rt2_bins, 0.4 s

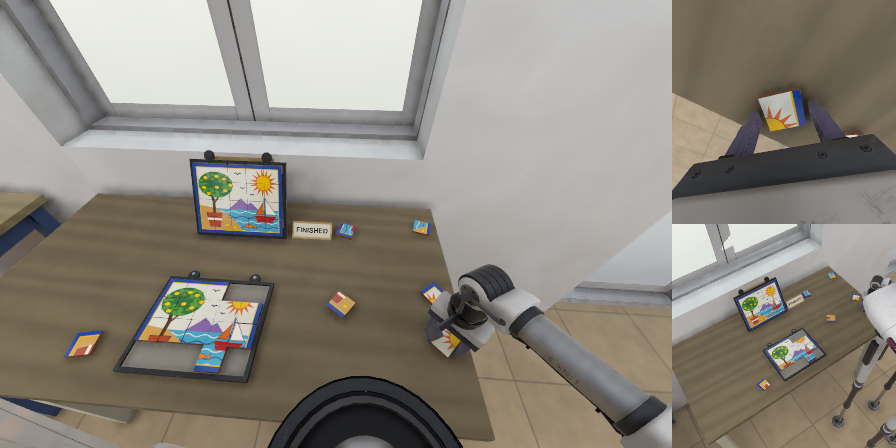R 539 -165 24, 1 0 -100, 55 84 0, 66. Base. Camera 248 21 634, 68 18 -71, 26 -97 0

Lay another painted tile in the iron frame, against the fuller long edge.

0 128 128 126 128 128 128 151 128 128 128
